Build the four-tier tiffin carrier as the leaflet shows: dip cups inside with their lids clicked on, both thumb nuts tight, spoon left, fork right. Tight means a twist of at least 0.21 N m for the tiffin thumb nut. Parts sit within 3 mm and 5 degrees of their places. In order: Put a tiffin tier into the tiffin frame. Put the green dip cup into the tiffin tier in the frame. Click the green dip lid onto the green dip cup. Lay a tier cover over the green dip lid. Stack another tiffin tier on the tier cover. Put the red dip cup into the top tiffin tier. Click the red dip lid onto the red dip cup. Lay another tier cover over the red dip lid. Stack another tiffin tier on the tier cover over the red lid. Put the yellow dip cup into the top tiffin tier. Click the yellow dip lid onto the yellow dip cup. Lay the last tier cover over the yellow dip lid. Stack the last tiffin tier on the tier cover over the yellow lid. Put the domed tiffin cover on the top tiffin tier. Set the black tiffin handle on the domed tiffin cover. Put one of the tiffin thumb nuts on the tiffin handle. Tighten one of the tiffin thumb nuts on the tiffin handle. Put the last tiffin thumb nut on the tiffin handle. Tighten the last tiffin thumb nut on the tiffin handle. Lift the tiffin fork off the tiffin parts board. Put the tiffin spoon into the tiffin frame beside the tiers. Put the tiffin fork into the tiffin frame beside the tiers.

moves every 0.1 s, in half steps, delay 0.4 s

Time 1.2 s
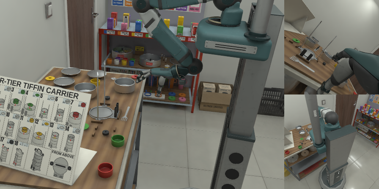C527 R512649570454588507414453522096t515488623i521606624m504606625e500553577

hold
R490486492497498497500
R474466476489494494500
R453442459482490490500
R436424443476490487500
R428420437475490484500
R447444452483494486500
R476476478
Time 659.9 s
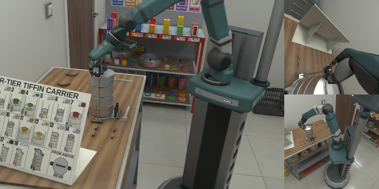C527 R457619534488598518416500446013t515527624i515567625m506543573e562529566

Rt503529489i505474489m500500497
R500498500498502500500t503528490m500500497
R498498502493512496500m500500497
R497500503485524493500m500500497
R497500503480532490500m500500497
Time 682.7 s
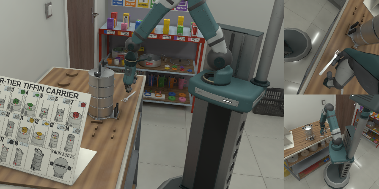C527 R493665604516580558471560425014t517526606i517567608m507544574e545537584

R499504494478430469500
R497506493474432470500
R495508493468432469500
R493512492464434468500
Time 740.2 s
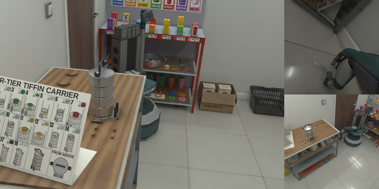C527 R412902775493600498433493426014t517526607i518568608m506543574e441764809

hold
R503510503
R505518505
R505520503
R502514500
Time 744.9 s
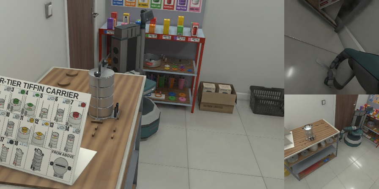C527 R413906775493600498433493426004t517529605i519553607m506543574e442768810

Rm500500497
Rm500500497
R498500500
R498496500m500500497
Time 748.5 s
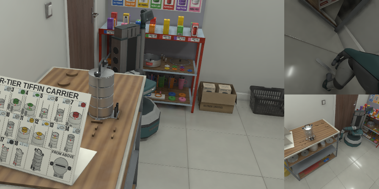C527 R412906776493600498433494426020t517520606i517567608m506543573e441768810

hold
hold
Rt500501500
hold
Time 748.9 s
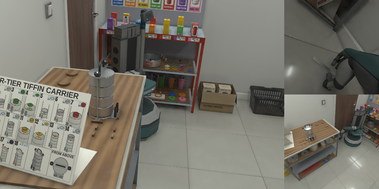C527 R410905778492600498432494427016t517524606i517567608m506543574e440767811

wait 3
R495502505498504500500t500499500i500501500
R490506510498506500500
R492508510
R495510505
hold
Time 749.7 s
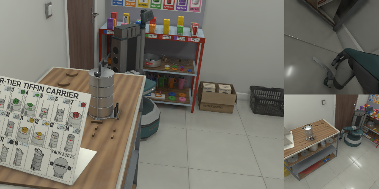C527 R410905778492600498432494427013t517527606i517567608m506543574e440767811

hold
Rt500504501i501495500
hold
Ri500495500
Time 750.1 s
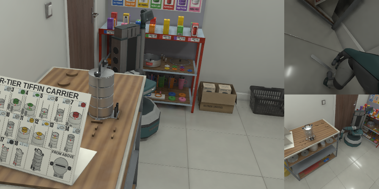C527 R409906779493600498430493429014t518526606i517568608m506543574e439768812

Ri500495500
Rt499503501i500495500
Rt499499501i501495500
Ri501495500
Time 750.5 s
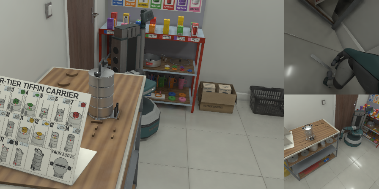C527 R409906779493600498430494429011t518528606i518564608m506543574e439768812

Ri500495500
Ri500495500
Ri500495500
Rt499502500i500498499
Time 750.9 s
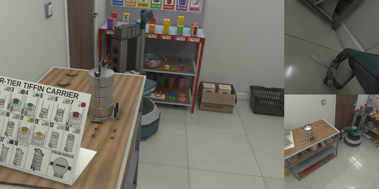C527 R409906779493600498430493429007t518528606i519558608m506543574e439768812

Rt500505499i501497498m500500498
Rm500500497
Rm500500497
Rt500502500i500497499m500500497
Rt500502500m500500497
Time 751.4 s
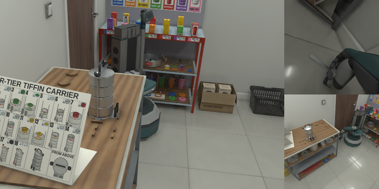C527 R409906779493600498430493429006t518528606i519553608m506543574e439768812

Rm500500497
R498502500m500500497
R498496500
R498492500m500501498
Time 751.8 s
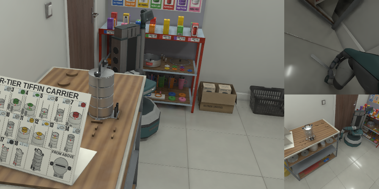C527 R409906779493600498430493429001t518532605i519553607m506543570e439768812

R500486500
R500480500
R500476500
R500476500
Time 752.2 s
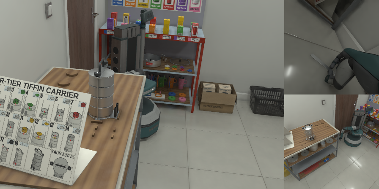C527 R409906779493600498430493429001t518532606i519553608m506543567e439767812

R500478500
R498482500
R500490500
hold
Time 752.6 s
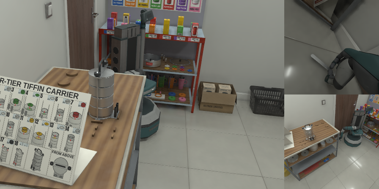C527 R409902779492600498430493429001t518532606i519553608m506544566e439764812

hold
hold
hold
hold
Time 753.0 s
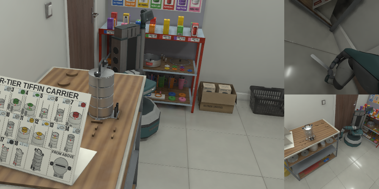C527 R409899779492600498430493429001t518532606i519553608m506544566e439761812

hold
R520488484500494500500
R542474466500490500500
R559464455499488496500
R565462453500490492500
R570460452499496485500
R570460452498504479500
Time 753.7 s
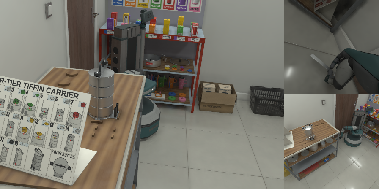C527 R411897777492600497432493427001t518532606i519553608m506544566e440760811

R564464459497512475500
R559468464500516473500
R551474470502520474500
R546478475502522474500
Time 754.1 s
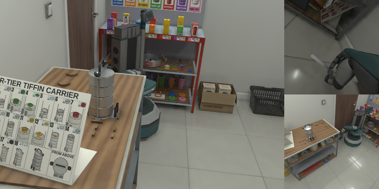C527 R425889768500600496435497424001t518532606i519553608m506544566e447751805

R541482480503522476500
R539484482503522476500
R534486483505524478500
R534486485505524478500
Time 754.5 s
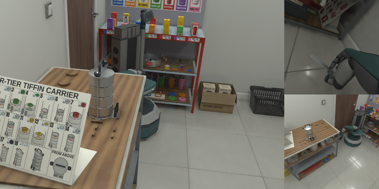C527 R437883761518598495427510433001t518532606i519553608m506544566e454743801

R532486486507524479500
R531488488506526481500
R529490490506526481500
R526490491508526481500
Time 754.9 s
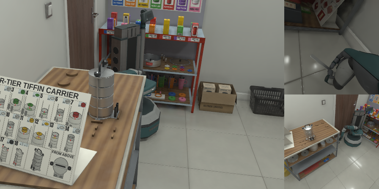C527 R446879757534594493419526448001t518532606i519553608m506544566e460738798

R526492491510526484500
R528492492510526484500
R526492493509526486500
R526492493509528486500
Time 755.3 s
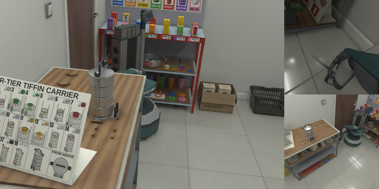C527 R451877755544589490415538463001t518532606i519553608m506544566e463736797

R524494495511528486500
R524494495511528488500
R524496495511528488500
R526496495512528490500
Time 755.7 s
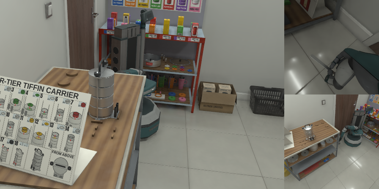C527 R458875754552584486415550485001t518532606i519553608m506544566e467734796

R523496497512528490500
R523496497512528492500
R523496497514528493500
R523498497516528493500
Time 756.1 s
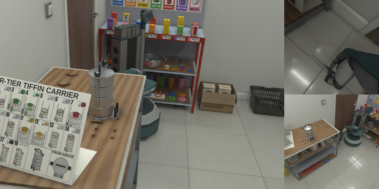C527 R463874752556581481419558507001t518532606i519553608m506544566e470734795

R523498497515528495500t499502498m500500499
R523498499515528495500
R521498498515528497500
R521500498515528499500
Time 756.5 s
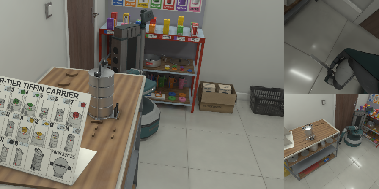C527 R467873752556580478424560526001t518532606i519553608m506544566e473734794

R521498498515528499500
R521498498516528499500
R521500498516528501500
R520500500516528501500
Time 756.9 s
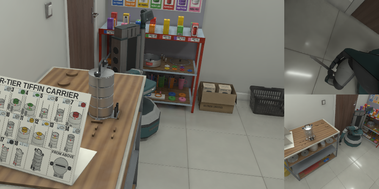C527 R472873751553581475435558549001t518533606i519553608m506544565e477735792

R520498500516528503500
R518498500518528504500
R519500498517528506500
R520500500517526506500
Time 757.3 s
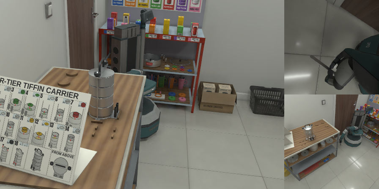C527 R476873751547584474446551568001t518533606i519553608m506544565e481737790

R518498500517526508500
R516498499517526508500
R518500502518526510500
R518500502518526510500
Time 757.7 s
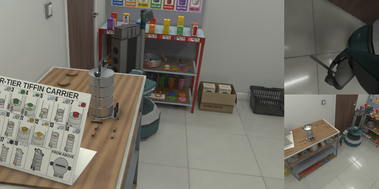C527 R480873751538589476460539583001t517533606i519553608m506544565e484740788

R518498500516524512500
R516500501516524512500
R516498501517524514500
R516500503517524514500
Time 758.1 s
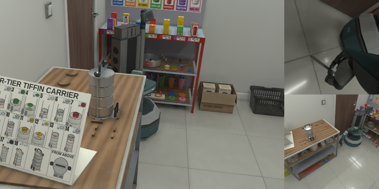C527 R484873751528594481474526593001t517533606i519553608m506544565e488743787

R513500505514520513500
R511500506510516510500
R507500506507510506500
R502500502503504503500
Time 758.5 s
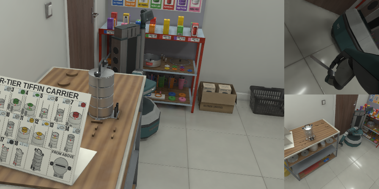C527 R486873752517598488487514598001t517533606i519553608m506544565e491747786

hold
hold
hold
hold
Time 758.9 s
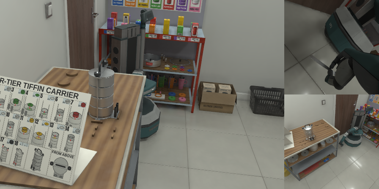C527 R488873753510599493496507600001t517533606i519553608m506544565e493750785

hold
R500498500
R500494500
R500486500e500486500
R500480500e500478500
R500472500e500472500
R500468500e500468500
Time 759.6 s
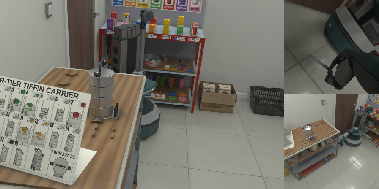C527 R488873753510599493496507600001t517533606i519553608m506544565e493751785

R500460500e500460500
R500454500e500454500
R500450500e500450500
R500444500e500444500
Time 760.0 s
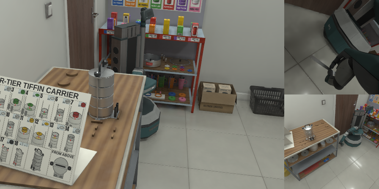C527 R488867753510599493496507600001t517533606i519553608m506544565e493745785

R500440500e500442502
R500450500e500452500
R500456500e500456500
R500456500e500456500
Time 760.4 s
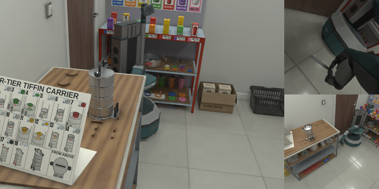C527 R488858753510599493496507600001t517533606i519553608m506544565e493737785

R500454500e500454500
R500456500e500456500
R500454500e500454500
R500454500e500454500
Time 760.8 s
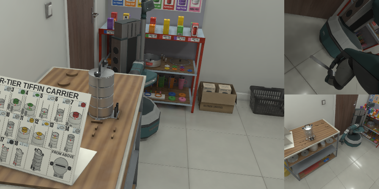C527 R488848753510599493496507600001t517533606i519553608m506544565e493727785

R500456500e500456500
R500456500e500456500
R500456500e500456500
R500452500e500452500
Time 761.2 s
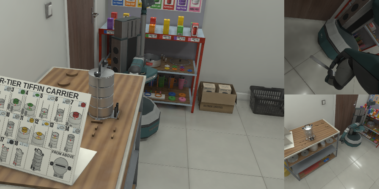C527 R488838753510599493496507600001t517533606i519553608m506544565e493717785

R500456500e500454500
R500454500e500454500
R500452500e500452500
R500448500e500448500
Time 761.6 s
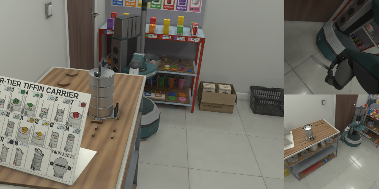C527 R488828753510599493496507600001t517533606i519553608m506544565e493705785

R500452500e500452500
R500454500e500454500
R500454500e500454500
R500452500e500452500
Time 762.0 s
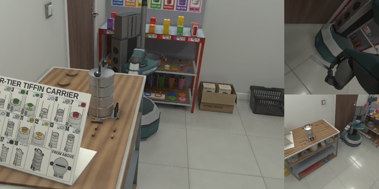C527 R488819753510599493496507600001t517533606i519553608m506544565e493698785

R500452500e500452500
R500454500e500452500
R500450500e500450500
R500452500e500452500
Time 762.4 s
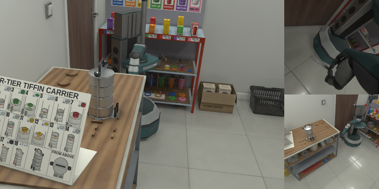C527 R488809753510599493496507600001t517533606i519553608m506544565e493688785

R500452500e500452500
R500454500e500454500
R500450500e500450500
R500450500e500450500
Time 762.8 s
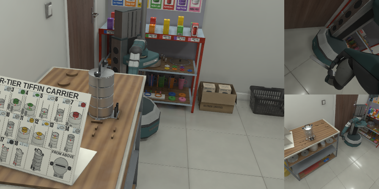C527 R488798753510599493496507600001t517533606i519553608m506544565e493676785

R500452500e500452500
R500452500e500452500
R500452500e500452500
R500456500e500456500
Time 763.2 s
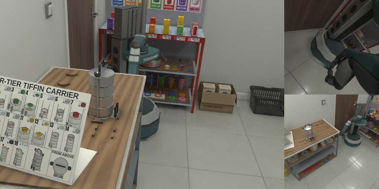C527 R488788753510599493496507600001t517533606i519553608m506544565e493666785

R500464500e500462500
R500470500e500468500
R500476500e500474500
R500482500
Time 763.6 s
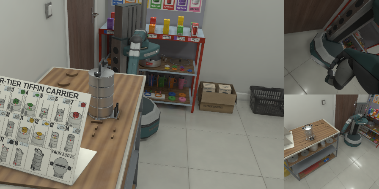C527 R488779753510599493496507600001t517533606i519553608m506544565e493658785

hold
R500496500
hold
hold
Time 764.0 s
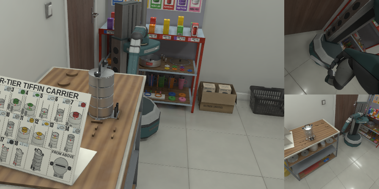C527 R488774753510599493496507600001t517533606i519553608m506544565e493652785

hold
R500496500
R500490500e500488500
R500478500e500478500
R500468500e500466500
R500458500e500458500
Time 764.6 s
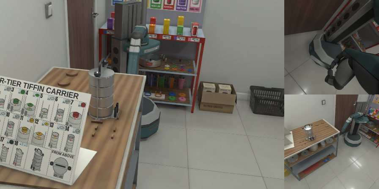C527 R488773753510599493496507600001t517533606i519553608m506544565e493651785

R500448500e500448500
R500440500e500440502
R500440500e500440502
R500448500e500448500
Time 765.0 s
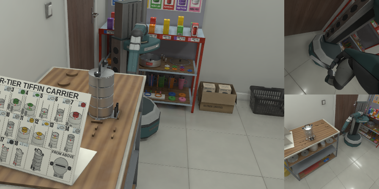C527 R488768753510599493496507600001t517533606i519553608m506544565e493647785

R500452500e500450500
R500452500e500452500
R500452500e500450500
R500452500e500450500
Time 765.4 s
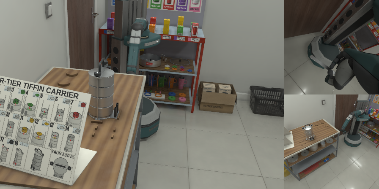C527 R488756753510599493496507600001t517533606i519553608m506544565e493635785

R500452500e500452500
R500450500e500450500
R500454500e500452500
R500452500e500450500
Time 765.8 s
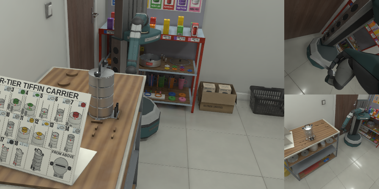C527 R488746753510599493496507600001t517533606i519553608m506544565e493625785

R500450500e500450500
R500452500e500452500
R500454500e500454500
R500460500e500458500
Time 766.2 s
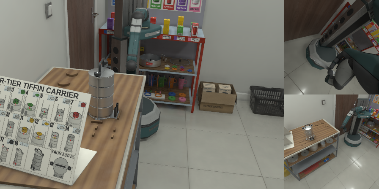C527 R488736753510599493496507600001t517533606i519553608m506544565e493615785

R500468500e500466500
R500480500e500478500
R500490500
hold
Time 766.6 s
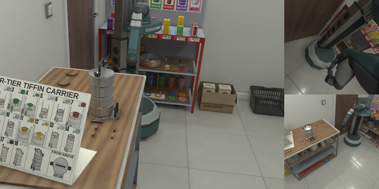C527 R488727753510599493496507600001t517533606i519553608m506544565e493606785

hold
hold
hold
R513474499498496500500
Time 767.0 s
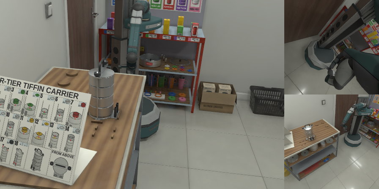C527 R488723753510599493496507600001t517533606i519553608m506544565e493601785

R527446498498494500500
R537428498498492502500
R539424498498492502500
R538424496500490500500
R538422496500490500500
